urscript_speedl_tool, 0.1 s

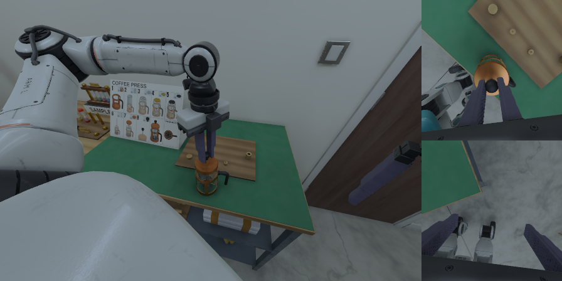R 331 257 91, 0 100 0, 74 0 -67, 128. L -14 316 304, 1 100 1, 77 -1 64, 22. Base. Head 42 40. Camera 492, 0 64 77, 100 0 0

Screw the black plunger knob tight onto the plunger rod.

speedl(in_tool([0.000, 0.000, 0.000, 0.00, 0.00, 0.00]), a=5) # right
rq_move(0) # right
speedl(in_tool([-0.001, 0.000, 0.005, 0.06, -0.02, 2.06]), a=5) # left
rq_move(255) # left
set_base([0.000, 0.000, 0.00])
set_head([0.00, 0.00])
